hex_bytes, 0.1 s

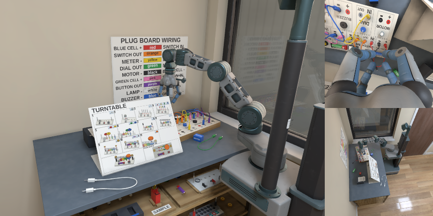R 47 408 1310, 0 100 0, -99 0 -11, 31, tips 0 -25 158, 25 0 157, 0 25 158, -25 0 157. Base. Camera 610, 1 33 94, 100 -2 0

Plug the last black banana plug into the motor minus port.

7DE80F7FE7D47DA871CE5800800800800800800800800800800800800800800800
